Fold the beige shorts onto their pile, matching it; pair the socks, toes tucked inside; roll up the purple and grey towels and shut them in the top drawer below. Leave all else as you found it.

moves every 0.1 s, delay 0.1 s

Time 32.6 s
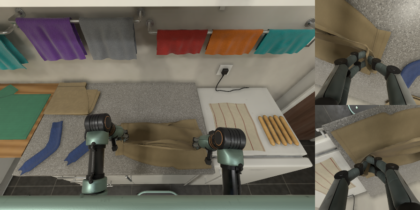C553 R551661314487596525404482520000t500494644i512505647m488505645e555627223 L457669325512598516404516476000t500506645i512489648m488495647e455629238 E500554

hold
R502503496500498498500 L498502499502502502500
R500509493499496498500 L500505497503504501500
R499515489499493498500 L502509495505506500500
R499518487499492499500 L502511493506507500500
R499520487499492499500 L502512492507507500500
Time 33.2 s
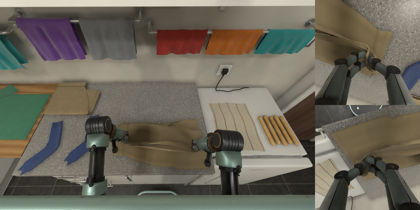C553 R550666311487596524402483514000t500494644i512505647m488505645e554626219 L458672324514597520403518483000t500506645i512490648m488495647e455629233 E500554

R500522487499493498500 L501512492507506500500
R501522487 L500512492507504500500
R502521487500499498500 L499512491507502500500
R503517489500500498500 L499510493506500500500
R503512492 L499507495504500500500
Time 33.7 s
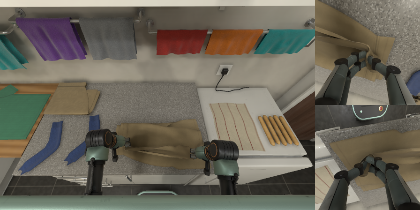C553 R550677306487597522401485508000t500494644i512505647m488505645e554624213 L459678320516594529402520491000t500506645i512490648m488495647e455627223 E500554

L499503497
L499501499
hold
R502500499
hold
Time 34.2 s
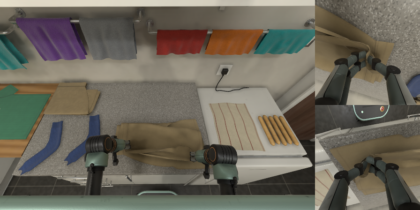C553 R551679305487597522401485507000t500494644i512505647m488505645e555624212 L459680319517593531402520492000t500506645i512490648m488495647e454627221 E500554

R501499499
R501492503 L499496502500499501500
R500484507501501501500 L498492504
R499476513502503502500 L498487506499498500500
R498470516502503502500 L497484507498497500500
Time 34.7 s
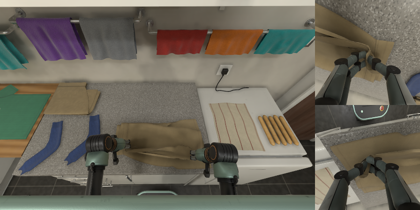C553 R550673308486596524402484509000t500494644i512505646m488505645e555625215 L459677320516594531403520490000t500506645i512490648m488495647e455627223 E500554

R496467519503503503500 L497483509498496500500
R496466521503503503500 L497483511498496500500
R497468522503503503500 L498484511497496500500
R497469522502503503500 L498484512497496500500
R497470523502504504500 L498484513498496500500
